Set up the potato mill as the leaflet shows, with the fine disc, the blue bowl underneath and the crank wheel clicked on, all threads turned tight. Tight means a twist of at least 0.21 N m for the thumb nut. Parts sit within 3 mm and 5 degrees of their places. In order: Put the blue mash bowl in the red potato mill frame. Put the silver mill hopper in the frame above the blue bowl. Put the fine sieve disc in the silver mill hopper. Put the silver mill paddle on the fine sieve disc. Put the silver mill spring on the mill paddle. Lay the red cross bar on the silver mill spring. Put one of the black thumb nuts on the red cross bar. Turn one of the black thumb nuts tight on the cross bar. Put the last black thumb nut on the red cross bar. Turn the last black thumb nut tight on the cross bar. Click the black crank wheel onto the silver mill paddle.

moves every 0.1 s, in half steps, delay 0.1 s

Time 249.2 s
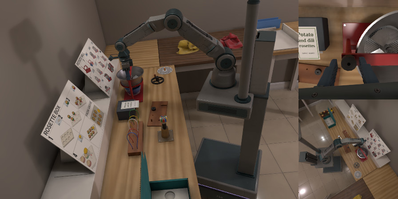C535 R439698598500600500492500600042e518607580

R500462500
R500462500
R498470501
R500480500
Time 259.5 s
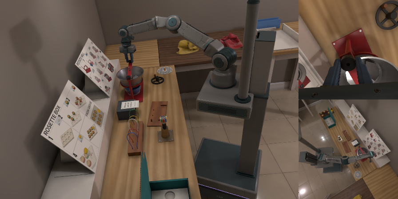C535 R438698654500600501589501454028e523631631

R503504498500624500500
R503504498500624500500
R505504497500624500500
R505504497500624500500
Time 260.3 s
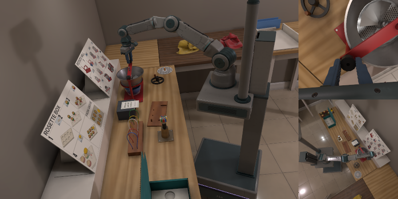C535 R438698655500600501439500421028e520628625

R505504493500624500500
R503504494500624500500
R503504494498624501500
R502504492498624501500e495494487
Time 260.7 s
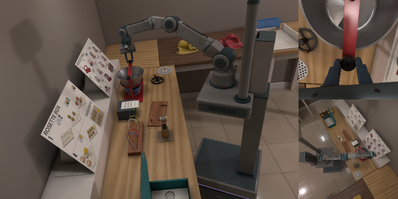C535 R438698655500600501400500496028e518626621

R502502492498624501500
R500502493498624501500
R500502493501624502500
R500502493501624502500
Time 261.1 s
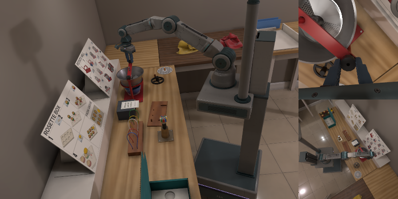C535 R439698655500600500433500574028e517626618

R499502494501620502500
R499502494501598502500
R499502494501572502500
R499502494501540502500
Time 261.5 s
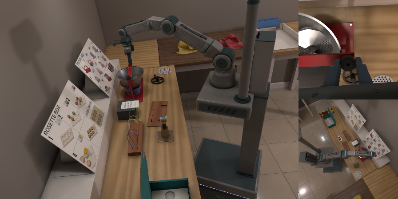C535 R439698655500600500502500600028e515625614

R497502495501516502500
hold
hold
R497502495500500500511
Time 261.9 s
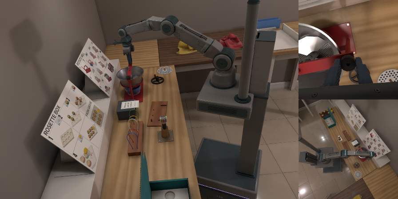C535 R439698654500600500514500599028e514625613

hold
hold
hold
R501500502501488502500
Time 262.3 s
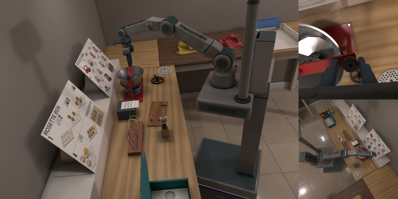C535 R438698654500600500514500599039e514625612

R501500502500464500500
R503500501500434500500e509496516
R501500502500404500500
R501500502500386500500
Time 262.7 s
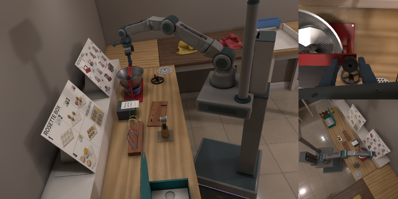C535 R438698654500600500481500598039e515625614

R499500498499378498500
R499500498499376498500
R500500500500376500500
R501498502500378500500
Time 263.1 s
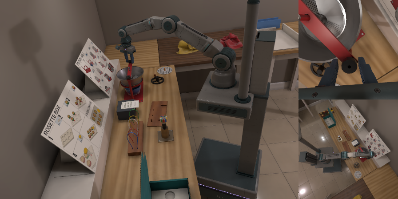C535 R438698654500600500413500549039e517625617

R500498500500378500500e511506523
R500500500499378498500
R500500500499378498500
R500500500500378500500
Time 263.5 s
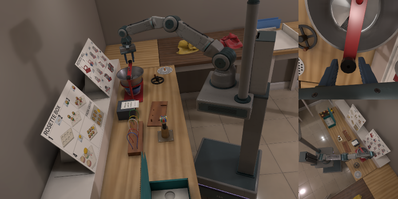C535 R438698654500600500406500465039e519626622

R502500499500378500500
R502500499499378498500
R500500500499378498500
R498502501500376500500e508512521
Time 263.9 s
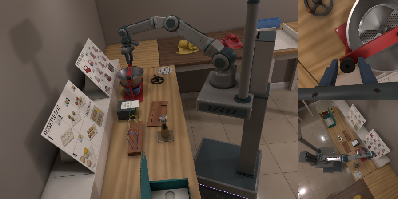C535 R439698654500600500466500406039e520627625

R501500502500376500500
R503500501500378500500
R500500500500378500500
R499500498500378500500
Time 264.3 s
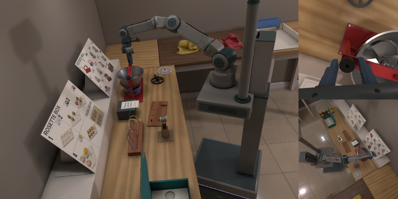C535 R439698654500600500551500414039e522629628

R500500500500378500500e504514519
R500500500500378500500
R500500500500378500500
R500500500500390500500
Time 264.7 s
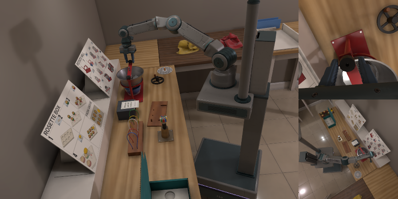C535 R438698654500600500599500483039e523632632

R500500500500414500500
R500500500500444500500
R500500500500474500500
R500500500500494500461
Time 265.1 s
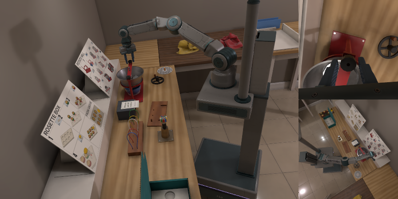C535 R438698654500600500593500537039e524633633

hold
R500500500500500500500
hold
R500500500500514500500
R500500500500536500500
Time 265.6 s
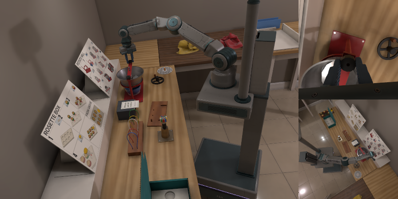C535 R438698654500600500593500538028e524633633

R500500500500568500500e498498497
R500500500500596500500
R500500500500616500500
R503500501500622500500
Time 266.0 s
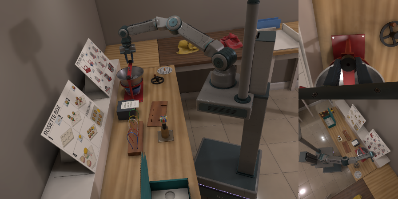C535 R438698654500600500600500495028e523633632

R503500501500622500500
R504500500500622500500
R504500500500624500500e496490489
R504500500500624500500
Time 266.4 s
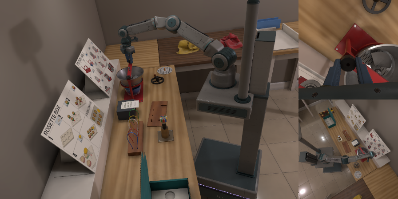C535 R438698654500600500561500421028e522630629

R506500499500622500500
R506500499500622500500
R505500497500622500500
R507500496500624500500
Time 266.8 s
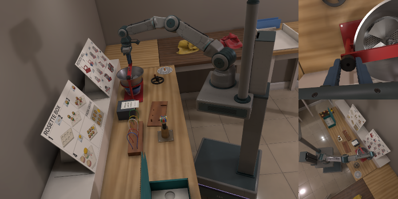C535 R438698655499600500478500402028e521628626

R507500496500624500500e496490489
R507500496500622500500
R507500496500622500500
R504500495500622500500
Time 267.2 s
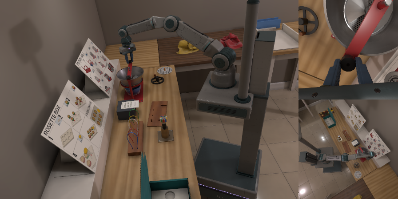C535 R438698655499600501411500454028e519627623

R504500495500622500500
R504500495500622500500
R502500496500624500500
R502500496501624502500
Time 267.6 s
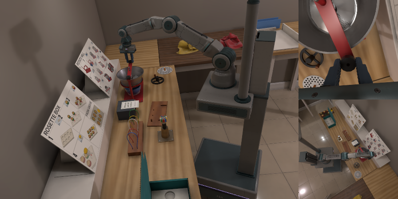C535 R438698655500600501408500539028e517626619

R501500497501622502500e495494484
R501500497501622502500
R501500497501610502500
R499500498501586502500
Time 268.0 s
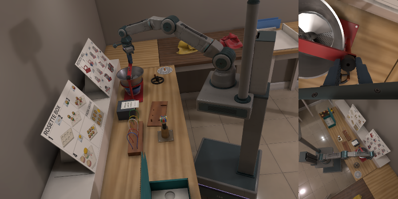C535 R439699655500600500470500596028e516625615

R499500498503556501500
R499500498503526501500
hold
hold
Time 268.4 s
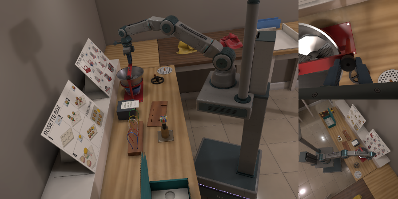C535 R439699654500600500514500599028e514625613

R500500500503498501511
hold
hold
R500498500500500500500
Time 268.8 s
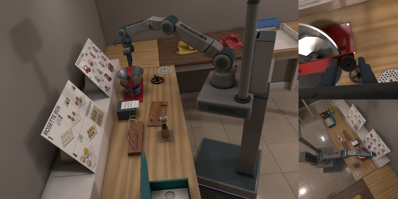C535 R439699654500600500514500599039e515625613

R500500500500496500500
R500500500500476500500
R500500500500450500500
R501500502500418500500
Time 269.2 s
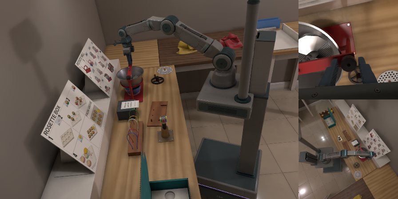C535 R439699654500600500508500600039e515625613

R501500502500392500500
R500500500499380498500
R500500500499378498500e510506524
R500500500499378498500
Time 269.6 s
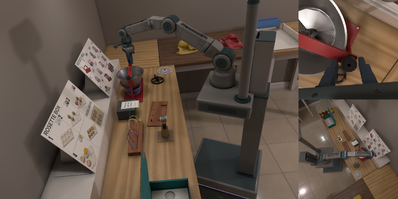C535 R439698654500600501442500581039e516625616

R500498500500378500500
R499498498500378500500
R499500498500376500500
R501502502499376498500
